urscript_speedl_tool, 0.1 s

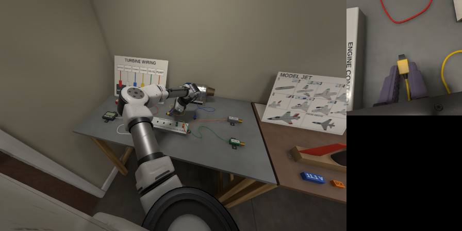R -19 536 566, -57 82 7, 12 0 99, 16. Camera 551, 0 70 71, 100 0 0

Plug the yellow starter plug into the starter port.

speedl(in_tool([-0.001, 0.001, 0.000, 0.00, 0.00, 0.00]), a=5)
rq_move(255)
